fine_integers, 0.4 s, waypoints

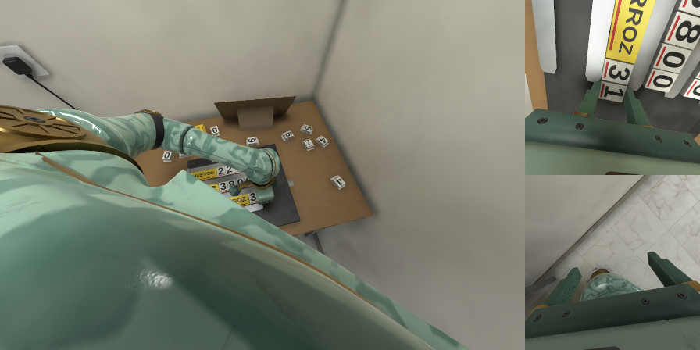R 55 -313 562, -3 -39 -92, -96 -23 13, 110. L 283 150 834, 0 -1 -100, 71 71 0, 39. Base. Head 32 63. Camera 100 33 1416, 39 24 -89, 53 -85 0
5469,-31277,56207,22115,-16921,3073,11000,28343,14984,83446,11981,29016,-75,3887,0,0,0,5566,10989

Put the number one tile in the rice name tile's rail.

5475,-31289,56294,22096,-16945,3108,11000,25813,17491,83420,11995,29037,-95,6287,10,7,-8,5562,10988
